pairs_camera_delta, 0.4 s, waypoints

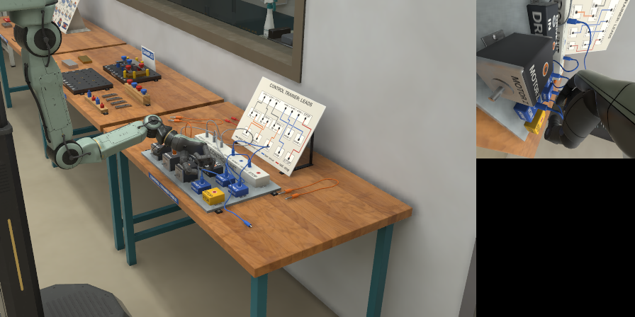R -129 53 2143, 36 80 -48, 91 -18 38, 14, tips 22 33 129, 23 79 130, 8 53 90, -13 48 80. Base. Camera 1078, 1 -90 -44

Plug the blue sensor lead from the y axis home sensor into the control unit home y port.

position x=-17 y=-125 z=-25 rotation rx=+1.7 ry=+5.5 rz=-1.0 thumb thumb_x=+0 thumb_y=+0 thumb_z=+0 index index_x=+0 index_y=+0 index_z=+0 middle middle_x=+0 middle_y=+0 middle_z=+0 ring ring_x=+0 ring_y=+1 ring_z=+0 | base forward=+0 left=+0 turn_left=+0.0
